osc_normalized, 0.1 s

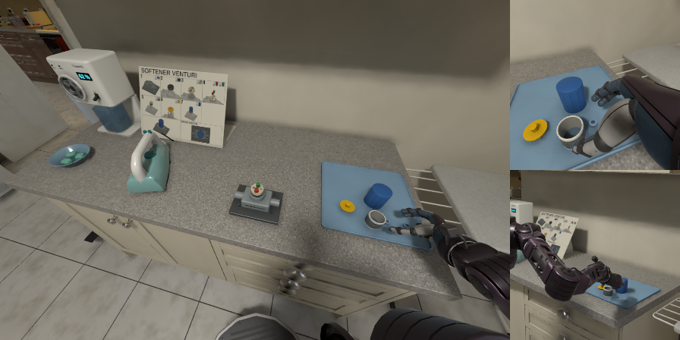R 283 -452 79, 64 31 -70, 44 -90 0, 62, tips 13 2 105, 19 76 105, 5 77 105, -8 34 56, -18 32 50. Base. Camera 127 -20 527, 68 -15 -72, -21 -98 0

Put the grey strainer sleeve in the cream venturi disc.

[0.034, 0.013, -0.042, 0.000, 0.000, 0.000, -0.54, 0.000, 0.000, 0.000, 0.000, 0.000, 0.000, 0.000, 0.000, 0.000, 0.000, 0.000, 0.000, 0.000, 0.000, 0.000, 0.000, 0.000, 0.000]
